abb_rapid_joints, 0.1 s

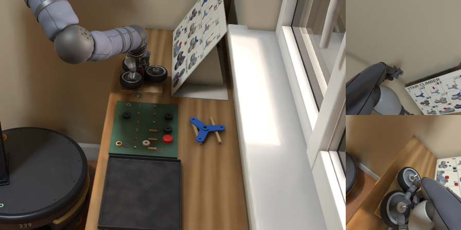R joints 38 56 -74 105 71 -42 -35, 406 -195 809, 1 -11 -99, 25 96 -10, 19, tips 17 23 107, 18 70 108, 6 43 71, -10 41 62, -22 40 57. L joints 87 -7 -36 71 26 -115 41, 610 -23 1313, 0 0 -100, -100 0 0, 96, tips 15 12 123, 21 -106 124, 4 -106 125, -13 -107 122, -28 -104 102. Torso joints 782. Camera 111 -1605 1815, 24 74 -63, 97 -24 8
T_ROB_R: MoveAbsJ [37.6,56.5,-73.6,104.8,71.3,-42.1,-35.1], vmax, fine, tool0;
T_ROB_R: g_MoveTo 18.5;
T_ROB_R: Set_thumb [17.4,23.3,106.9];
T_ROB_R: Set_index [17.6,70.3,108.3];
T_ROB_R: Set_middle [6.4,43.5,71.3];
T_ROB_R: Set_ring [-9.8,41.2,62.5];
T_ROB_R: Set_little [-21.8,39.6,57.0];
T_ROB_L: MoveAbsJ [87.1,-6.6,-36.4,71.4,26.0,-115.1,41.1], vmax, fine, tool0;
T_ROB_L: g_MoveTo 96.0;
T_ROB_L: Set_thumb [15.0,12.0,123.1];
T_ROB_L: Set_index [21.1,-105.7,124.2];
T_ROB_L: Set_middle [4.0,-106.2,125.3];
T_ROB_L: Set_ring [-12.5,-106.9,121.5];
T_ROB_L: Set_little [-28.1,-104.4,102.2];
Set_torso [781.7];

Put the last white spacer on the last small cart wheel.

T_ROB_R: g_MoveTo 19.4;
T_ROB_R: Set_thumb [17.1,22.8,106.8];
T_ROB_R: Set_index [16.7,70.7,107.3];
T_ROB_R: Set_middle [6.4,43.2,73.9];
T_ROB_R: Set_ring [-9.8,41.2,64.2];
T_ROB_R: Set_little [-21.2,39.3,58.1];
